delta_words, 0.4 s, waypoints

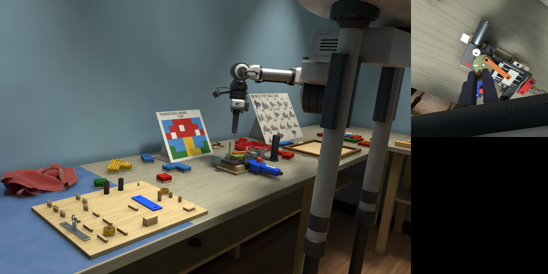R 130 233 1302, -1 100 0, 5 0 100, 11. Base. Camera 397, 1 20 98, 100 -7 0

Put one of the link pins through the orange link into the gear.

R right 8 down 49 away 15 tipaway 0 close 11 B500500500
